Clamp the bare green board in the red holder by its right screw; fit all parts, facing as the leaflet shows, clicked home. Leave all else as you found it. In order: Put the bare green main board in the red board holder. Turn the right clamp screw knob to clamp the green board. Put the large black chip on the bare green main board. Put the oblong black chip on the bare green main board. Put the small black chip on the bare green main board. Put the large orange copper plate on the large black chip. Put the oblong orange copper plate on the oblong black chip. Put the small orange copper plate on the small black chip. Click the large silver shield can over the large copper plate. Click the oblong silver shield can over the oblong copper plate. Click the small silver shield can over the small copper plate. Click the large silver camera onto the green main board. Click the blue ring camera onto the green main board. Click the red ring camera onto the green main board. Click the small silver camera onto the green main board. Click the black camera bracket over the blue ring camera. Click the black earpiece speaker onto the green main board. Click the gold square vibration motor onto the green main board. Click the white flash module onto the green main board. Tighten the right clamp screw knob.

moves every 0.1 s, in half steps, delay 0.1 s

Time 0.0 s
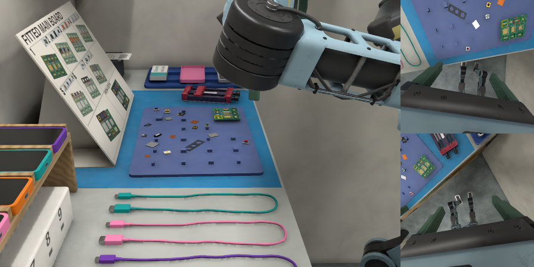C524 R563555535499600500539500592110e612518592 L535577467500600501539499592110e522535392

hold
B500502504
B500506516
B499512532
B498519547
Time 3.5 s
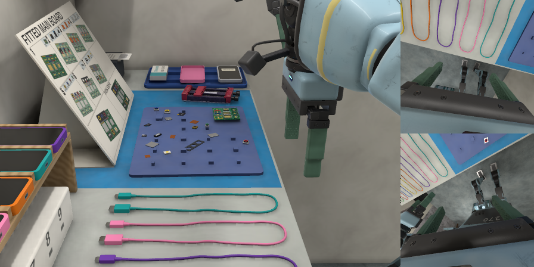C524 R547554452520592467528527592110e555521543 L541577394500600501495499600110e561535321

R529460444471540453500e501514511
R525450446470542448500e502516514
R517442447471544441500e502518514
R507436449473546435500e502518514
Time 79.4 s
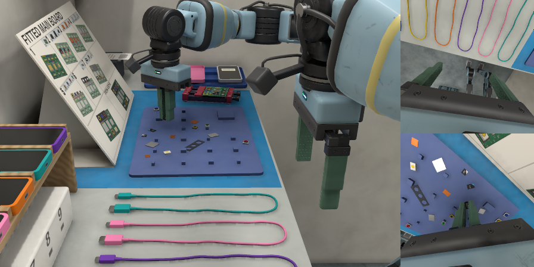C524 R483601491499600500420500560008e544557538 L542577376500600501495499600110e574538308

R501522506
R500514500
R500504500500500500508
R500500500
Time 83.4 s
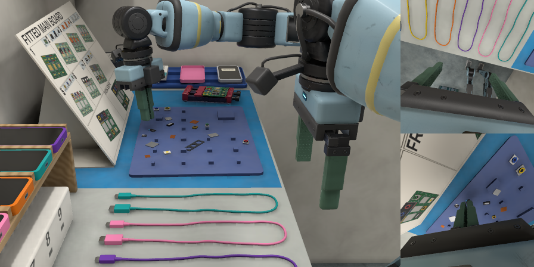C524 R472600486511599493555500583004e537555520 L541577376500600501495499600110e574538308

R538526474500510500500e511516537
R532532479
R517528488500502500500
R507518495
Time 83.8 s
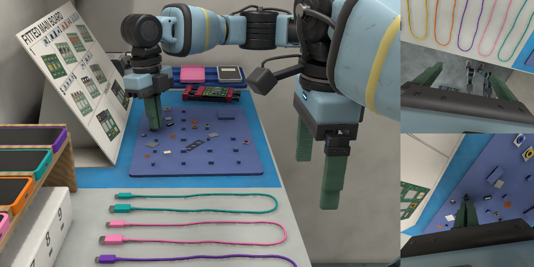C524 R478604483510599492559500581004e538557525 L542577376500600501495499600110e574538308

hold
hold
R498502503500490500500
R495502509500478500500
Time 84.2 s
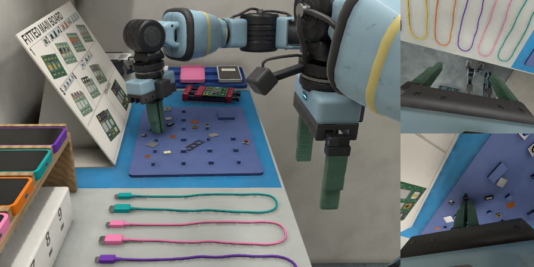C524 R478606482510599492559500581004e539559526 L542577376500600501495499600110e574538308

R493502512501470498500
R491502511501464498500
R491502511500460500500
R493502509500458500500
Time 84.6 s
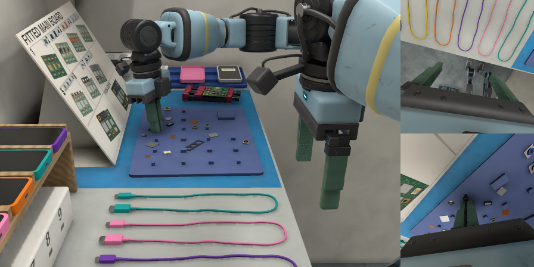C524 R477606484512599495541500591004e538558524 L542577376500600501495499600110e574538308

R491502511500458497500
R490502510498458496500
R489502507499462494500
R491500505501468496500
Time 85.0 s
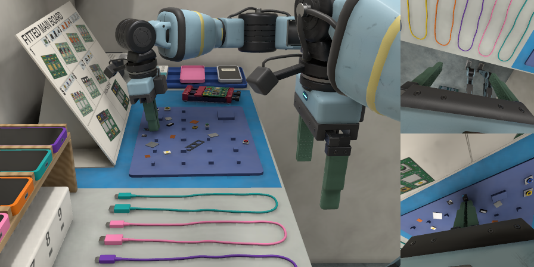C524 R476606486514599498511500599004e537557520 L542577376500600501495499600110e574538308

R495502503501482498500
hold
hold
hold
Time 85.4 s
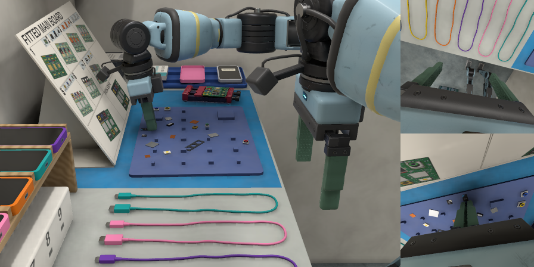C524 R475606487517599501495500600004e536557517 L542577376500600501495499600110e574538308

hold
R496502499
R493502499
R490502500
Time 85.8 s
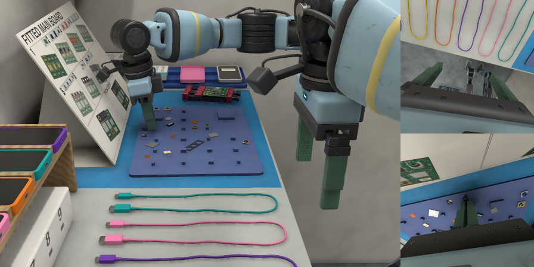C524 R475606487516599501495500600004e536557517 L542577376500600501495499600110e574538308

R490502500
R490502500
R493500499
R496500499
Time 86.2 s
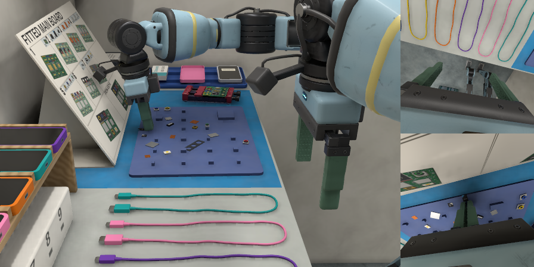C524 R473606487517599501496500600004e535556514 L541577376500600501495499600110e574538308

R497500500498500499500
R500498500
R500494500502500501500
R484490500501500511500
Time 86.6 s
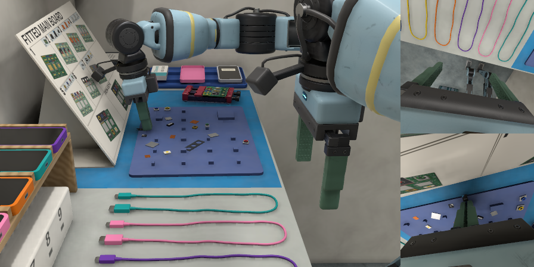C524 R472606487517599500496501600004e535556512 L542577376500600501495499600110e574538308

R467492499499500520521
R461496497498500522500
R464498497499500520500e502494504
R478500498500500513500e501492506
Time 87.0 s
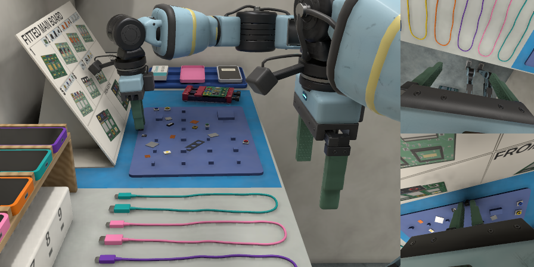C524 R468604487508600500496500600015e535555513 L542577376500600501495499600110e574538308

R493500499
hold
hold
R500500500
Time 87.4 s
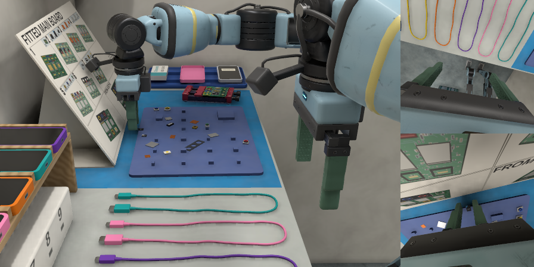C524 R464604486500600500496500600025e535554514 L542577376500600501495499600110e574538308

hold
hold
R500506500499500502491
R500510500
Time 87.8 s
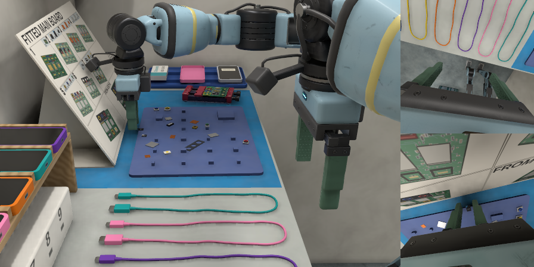C524 R464604486500600500496500600025e535554514 L541577376500600501495499600110e574538308

R502510501500500500500
R500508500
R500506500
R500504500
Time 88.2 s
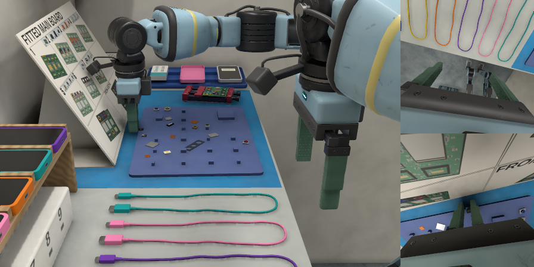C524 R464606486500600500496500600016e536555515 L541577376500600501495499600110e574538308

hold
R502500501
hold
hold
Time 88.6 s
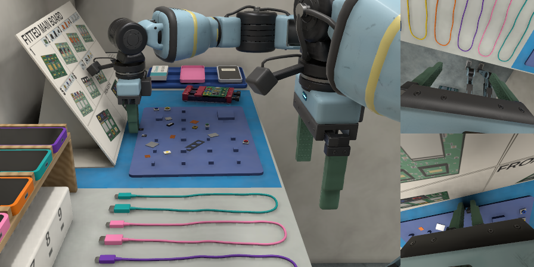C524 R464606486500600500496500600016e536556515 L541577376500600501495499600110e574538308

hold
R500500500500500500497
hold
R500500500500500500497
hold
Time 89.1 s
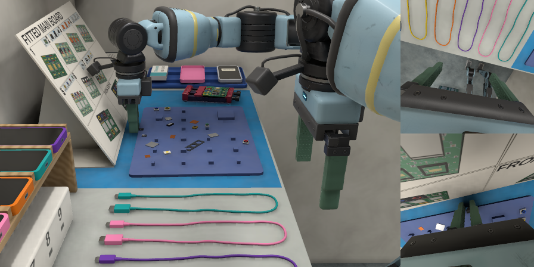C524 R464606486500600500496500600010e536556515 L541577376500600501495499600110e574538308

R500500500500500500497
hold
hold
hold
R500498500
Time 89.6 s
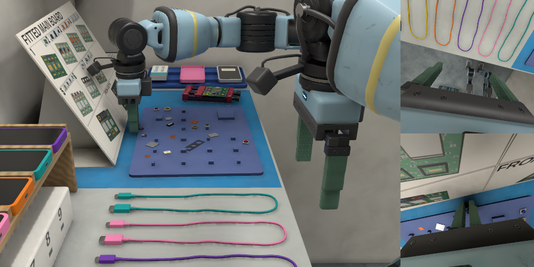C524 R464606486500600500496500600010e536556515 L541577376500600501495499600110e574538308

R500494500
R500486500
R500482500
R500486500
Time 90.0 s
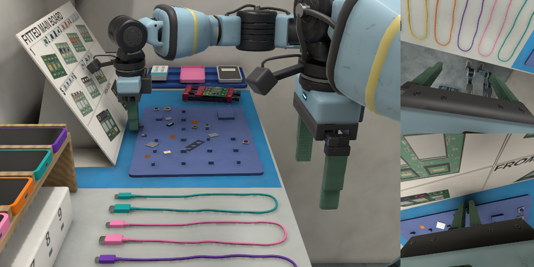C524 R464605486500600500496500600010e536555515 L541577376500600501495499600110e574538308

hold
hold
hold
R515478517500502500500
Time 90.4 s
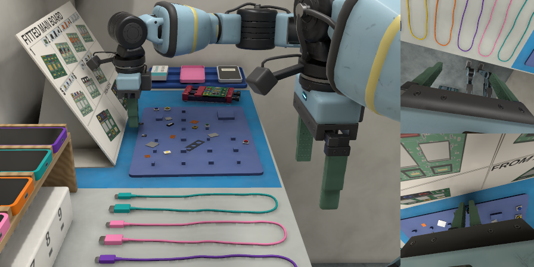C524 R464603486500600500496500600010e536554515 L541577376500600501495499600110e574538308

R531460538500504500500
R550466566500508500500
R568486585498510499500
R578498595498512499500e562508624
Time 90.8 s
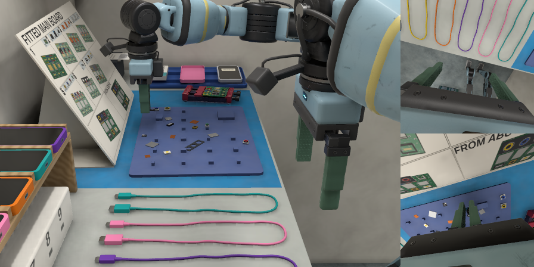C524 R470597494499600500499500600010e539553528 L541577376500600501495499600110e574538308

R581502598500514497500e567500612
R581502598501514498500e573500601
R581500598500514497500
R578498598498514499500
